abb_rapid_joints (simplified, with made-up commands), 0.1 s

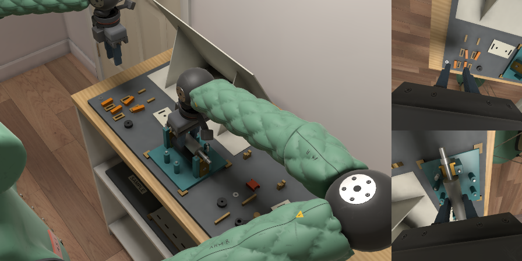R joints 118 25 -107 121 -70 62 -3, 567 87 108, -1 19 -98, -100 -5 0, 29. L joints 107 79 -87 128 104 -103 53, 542 419 170, 0 0 -100, 5 -100 0, 30. Torso joints 490. Camera 109 -620 1033, 39 56 -73, 82 -57 -1
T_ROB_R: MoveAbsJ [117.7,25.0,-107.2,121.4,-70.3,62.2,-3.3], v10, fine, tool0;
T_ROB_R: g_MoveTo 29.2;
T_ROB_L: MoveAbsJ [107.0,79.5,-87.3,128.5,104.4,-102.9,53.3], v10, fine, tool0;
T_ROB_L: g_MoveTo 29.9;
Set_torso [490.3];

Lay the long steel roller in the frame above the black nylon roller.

T_ROB_R: MoveAbsJ [117.7,24.5,-107.5,121.3,-70.6,62.5,-2.9], v30, fine, tool0;
T_ROB_R: g_MoveTo 0.0;
